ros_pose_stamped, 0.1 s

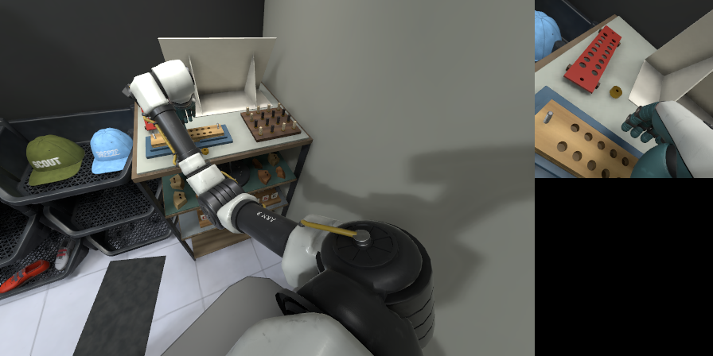R 665 -265 67, 0 0 -100, 93 -37 0, 79, tips 15 0 125, 21 94 125, 4 94 125, -13 94 122, -28 95 107. Base. Head -46 45. Camera 110 -61 456, 40 -51 -76, -71 -70 9
pose: {position: {x: 0.6653, y: -0.2653, z: 0.0674}, orientation: {x: -0.828, y: -0.560, z: 0.000, w: 0.001}}
gripper: {position: 0.0791}
thumb: {thumb_x: 0.0151, thumb_y: -0.0005, thumb_z: 0.1247}
index: {index_x: 0.0209, index_y: 0.0935, index_z: 0.1253}
middle: {middle_x: 0.0036, middle_y: 0.0937, middle_z: 0.1250}
ring: {ring_x: -0.0127, ring_y: 0.0941, ring_z: 0.1215}
little: {little_x: -0.0278, little_y: 0.0952, little_z: 0.1070}
base: {forward: 0.0000, left: 0.0000, turn_left: 0.000}
head: {pan: -0.800, tilt: 0.779}

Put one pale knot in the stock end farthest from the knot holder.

pose: {position: {x: 0.6649, y: -0.2649, z: 0.0935}, orientation: {x: -0.828, y: -0.560, z: 0.000, w: 0.001}}
gripper: {position: 0.0794}
thumb: {thumb_x: 0.0152, thumb_y: -0.0004, thumb_z: 0.1248}
index: {index_x: 0.0209, index_y: 0.0943, index_z: 0.1258}
middle: {middle_x: 0.0037, middle_y: 0.0939, middle_z: 0.1250}
ring: {ring_x: -0.0127, ring_y: 0.0947, ring_z: 0.1215}
little: {little_x: -0.0279, little_y: 0.0953, little_z: 0.1070}
base: {forward: 0.0002, left: 0.0000, turn_left: 0.000}
